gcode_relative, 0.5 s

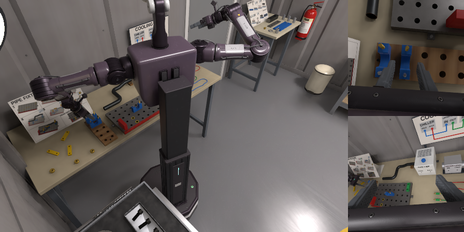R 374 -379 567, 62 61 -50, 51 -79 -33, 110. L 346 402 111, 15 -43 -89, -95 -32 0, 40. Base. Camera -818 340 1126, 64 -31 -70, -42 -91 0

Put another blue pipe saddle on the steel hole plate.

T1 G91 G1 X-0.1 Y-0.3 Z0.0
T2 G91 G1 X-0.4 Y-0.3 Z-56.0 A0.1 B0.0 C-0.5 S39.9
